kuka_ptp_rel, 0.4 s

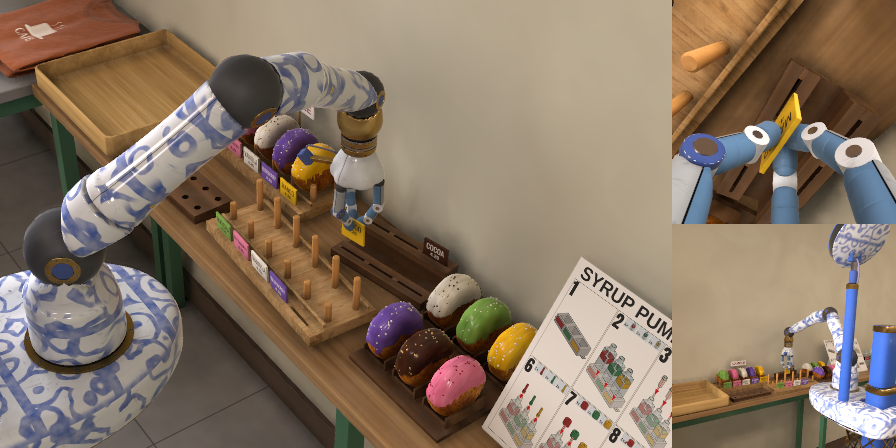R joints 28 45 42 90 -34 59 14, 575 -2 96, 0 0 -100, 99 16 0, 2, tips 0 -11 147, 6 5 147, -6 5 147. Torso joints 509. Base. Camera -320 -1092 1170, 49 62 -61, 80 -60 3

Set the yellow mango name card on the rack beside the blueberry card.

PTP_REL {A1 9.90, A2 -12.62, A3 4.23, A4 12.54, A5 4.67, A6 -1.15, A7 1.00}
GRIP(0.5)
